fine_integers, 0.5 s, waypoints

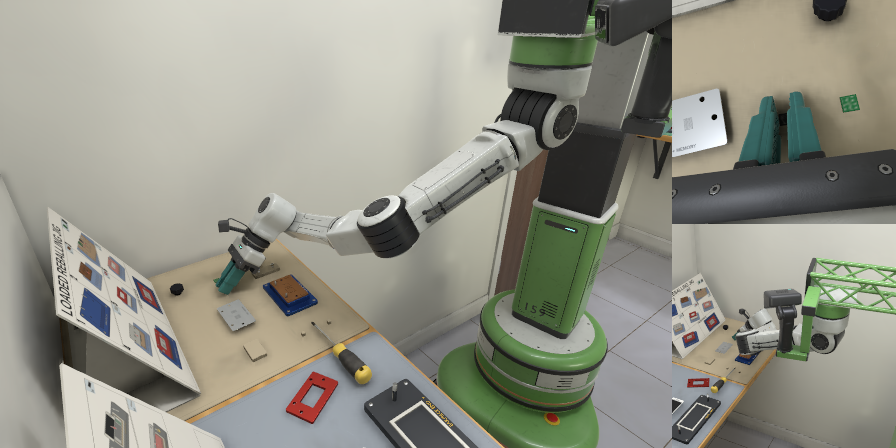R 814 -488 18, 66 -17 -73, -25 -97 0, 13. Base. Camera 1189 316 630, -61 -64 -47, -71 70 -3
81374,-48777,1832,28144,-3526,11178,1333,0,0,0

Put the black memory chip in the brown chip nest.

81298,-48660,3493,28230,-3566,11001,919,14,-27,1
